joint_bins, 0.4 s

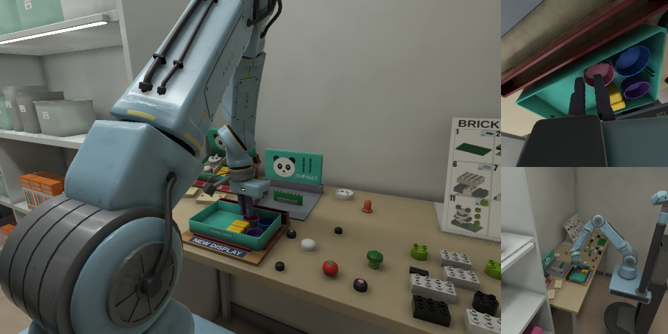R joints 2 40 22 116 -45 39 52, 500 104 47, -2 -8 -100, -26 -96 8, 13. Torso joints 524. Base. Camera -58 -221 367, 84 46 -30, 47 -88 -3

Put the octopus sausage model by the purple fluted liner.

151 124 135 107 137 153 90 91 128 128 128 128
